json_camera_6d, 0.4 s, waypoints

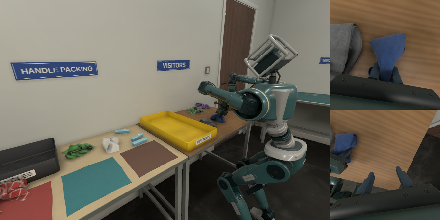R 620 -108 1408, 2 95 30, 37 -29 88, 61. L 475 84 1331, -18 79 58, 84 -18 51, 22. Base. Camera 1287, -2 -95 -30
{"right": {"position": [0.620, -0.108, 1.408], "rotation": [-0.929, -0.096, 0.357, 0.370, -0.288, 0.883], "gripper": 0.061}, "left": {"position": [0.475, 0.084, 1.331], "rotation": [-0.508, -0.579, 0.637, 0.843, -0.182, 0.507], "gripper": 0.022}, "base": [0.000, 0.000, 0.000]}

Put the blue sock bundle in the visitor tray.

{"right": {"position": [0.620, -0.108, 1.408], "rotation": [-0.929, -0.096, 0.357, 0.370, -0.288, 0.883], "gripper": 0.061}, "left": {"position": [0.474, 0.059, 1.324], "rotation": [-0.512, -0.573, 0.640, 0.842, -0.191, 0.504], "gripper": 0.021}, "base": [0.000, 0.000, 0.000]}
